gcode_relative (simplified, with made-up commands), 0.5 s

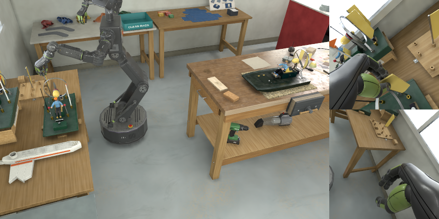R 302 -361 295, 0 0 -100, 58 82 1, 24, tips 15 28 124, 24 66 125, 6 66 125, -10 40 66, -22 39 60. L 471 550 266, 1 0 -100, -98 -21 -1, 0, tips 15 -40 125, 23 -54 125, 6 -54 126, -10 -42 56, -22 -41 51. Base. Camera -189 2244 1231, -9 -78 -62, -99 11 1

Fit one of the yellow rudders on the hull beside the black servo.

T1 G91 G1 X0.5 Y-0.1 Z-0.2 A0.0 B0.0 C0.0 S23.8
T2 G91 G1 X-4.5 Y3.8 Z-7.8 A-0.4 B0.3 C0.0 S0.0
